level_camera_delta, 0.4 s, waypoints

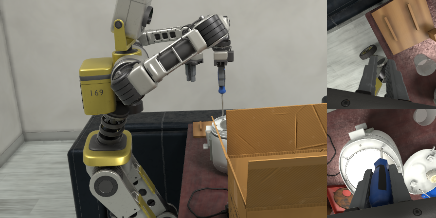R 182 497 1675, -1 100 -3, 16 3 99, 24. L 83 574 2014, -1 100 0, 72 0 -70, 15. Base. Camera 817, -2 33 94, 100 7 0

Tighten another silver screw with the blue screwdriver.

R503506499499598499476 L500500499 B500500500
